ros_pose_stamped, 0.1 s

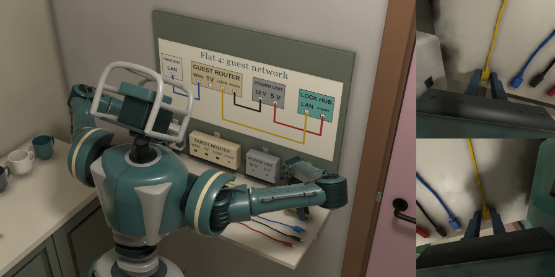R 454 -331 15, 8 -22 -97, 100 0 8, 23. L 454 294 16, 9 20 -98, -100 1 -9, 23. Base. Camera -884 -794 1284, 70 44 -56, 52 -85 -2
right_pose: {position: {x: 0.4541, y: -0.3314, z: 0.0154}, orientation: {x: 0.704, y: 0.701, z: -0.049, w: 0.107}}
right_gripper: {position: 0.0233}
left_pose: {position: {x: 0.4543, y: 0.2943, z: 0.0160}, orientation: {x: -0.702, y: 0.703, z: 0.040, w: 0.103}}
left_gripper: {position: 0.0232}
base: {forward: 0.0000, left: 0.0000, turn_left: 0.000}

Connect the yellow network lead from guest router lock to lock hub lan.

right_pose: {position: {x: 0.4560, y: -0.3298, z: 0.0133}, orientation: {x: 0.699, y: 0.700, z: -0.095, w: 0.111}}
right_gripper: {position: 0.0232}
left_pose: {position: {x: 0.4552, y: 0.2931, z: 0.0144}, orientation: {x: -0.695, y: 0.704, z: 0.089, w: 0.111}}
base: {forward: -0.0001, left: 0.0000, turn_left: 0.000}
